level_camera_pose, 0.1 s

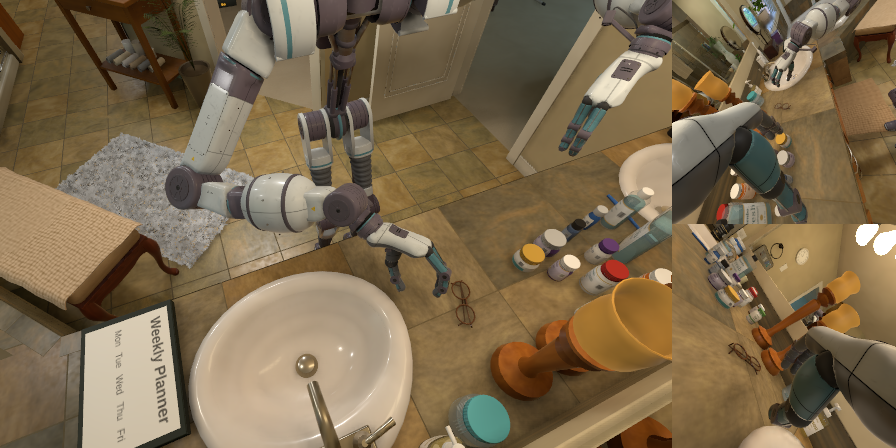R 193 692 299, 28 78 -56, 85 -47 -23, 66, tips 21 14 153, 30 101 154, 6 101 154. L 590 509 620, 13 99 -1, 68 -9 73, 119, tips 21 14 152, 30 -130 154, 6 -130 154. Camera 788, 0 83 56, 100 0 0
R548673325528578444585453477066t500500500i500500500m500500500 L647627405513599499568491573119t500500500i500500500m500500500

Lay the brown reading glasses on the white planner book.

R565673326518584449595471487066 L648627405513599499568492573119i501501500
